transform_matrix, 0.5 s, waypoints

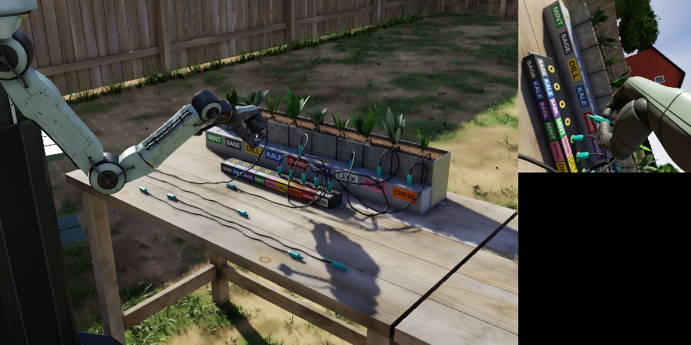R 367 622 150, 38 46 -80, -47 85 26, 0, tips 22 41 129, 25 66 132, 8 54 75, -14 52 67. Base. Camera 1554 -627 760, -64 67 -38, 73 68 -3
matrix: -0.796 -0.468 0.384 0.367 -0.277 0.846 0.456 0.622 -0.538 0.256 -0.803 0.150; gripper: 0.000; thumb: 0.022 0.041 0.129; index: 0.025 0.066 0.132; middle: 0.008 0.054 0.075; ring: -0.014 0.052 0.067
base: 0.000 0.000 0.000

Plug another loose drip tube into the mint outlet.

matrix: -0.378 -0.828 0.415 0.356 -0.407 0.551 0.729 0.649 -0.832 0.106 -0.545 0.128; thumb: 0.025 0.063 0.116; index: 0.030 0.045 0.117; middle: 0.008 0.055 0.075
